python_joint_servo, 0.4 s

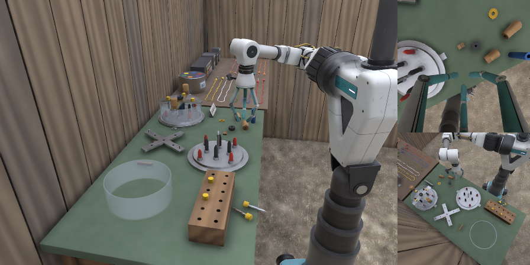R joints 123 109 -109 130 -91 102 6, 271 -414 101, 0 1 -100, -96 -28 -1, 30, tips 0 -21 199, 19 11 199, -18 11 199. Torso joints 306. Base. Camera 489 738 625, -2 -89 -45, -100 3 -2
arm.servo_j([2.155, 1.903, -1.903, 2.275, -1.595, 1.788, 0.110])
arm.gripper.move(0.030)
arm.move_thumb(0.000, -0.021, 0.199)
arm.move_index(0.019, 0.011, 0.199)
arm.move_middle(-0.018, 0.011, 0.199)
torso.move(0.306)
base.move(0.000, 0.000, 0.000)

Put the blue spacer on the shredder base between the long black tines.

arm.servo_j([1.887, 2.114, -1.622, 2.134, -1.602, 1.772, -0.266])
arm.move_middle(-0.019, 0.011, 0.199)
